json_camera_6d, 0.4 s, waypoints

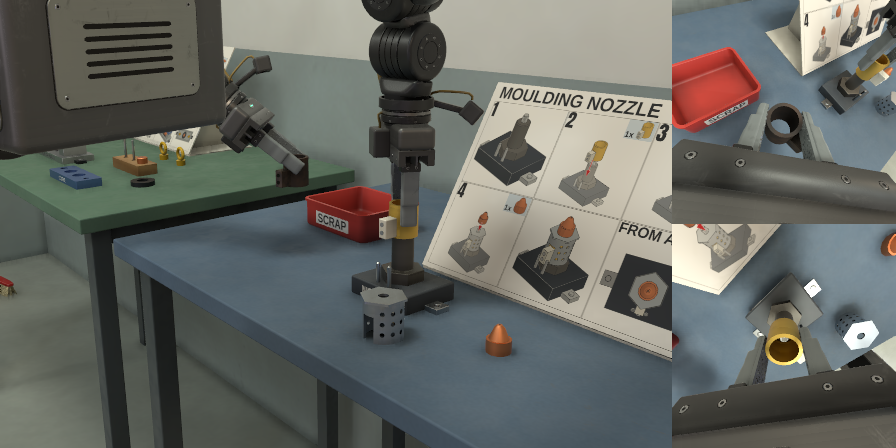R 89 -15 1022, 0 96 28, 17 28 -94, 38. L -60 -96 1194, 78 61 9, -12 28 -95, 38. Base. Camera 395, -1 -96 -28
{"right": {"position": [0.089, -0.015, 1.022], "rotation": [0.985, -0.051, 0.164, 0.172, 0.279, -0.945], "gripper": 0.038}, "left": {"position": [-0.060, -0.096, 1.194], "rotation": [0.609, -0.737, -0.293, -0.116, 0.282, -0.952], "gripper": 0.038}, "base": [0.000, 0.000, 0.000]}

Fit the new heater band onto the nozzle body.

{"right": {"position": [0.090, 0.020, 1.032], "rotation": [0.983, -0.056, 0.173, 0.182, 0.281, -0.942], "gripper": 0.000}, "left": {"position": [-0.060, -0.097, 1.194], "rotation": [0.608, -0.738, -0.293, -0.116, 0.282, -0.952], "gripper": 0.000}, "base": [0.000, 0.000, 0.000]}
